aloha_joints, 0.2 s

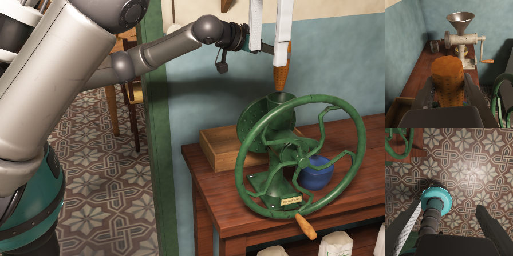R joints 143 6 -137 40 -30 111 -157, 442 -108 584, 0 0 -100, 0 -100 0, 80. L joints 75 44 -53 89 30 -66 46, 659 259 457, 92 12 -38, 13 -99 0, 38. Torso joints 330. Camera 195 -621 743, 21 86 -46, 97 -25 -3
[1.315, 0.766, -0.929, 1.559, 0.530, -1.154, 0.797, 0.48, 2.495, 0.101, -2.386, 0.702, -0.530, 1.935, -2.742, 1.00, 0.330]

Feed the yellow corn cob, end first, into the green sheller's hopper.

[1.305, 0.751, -0.933, 1.522, 0.516, -1.121, 0.792, 0.35, 2.494, 0.100, -2.386, 0.701, -0.530, 1.936, -2.742, 1.00, 0.330]
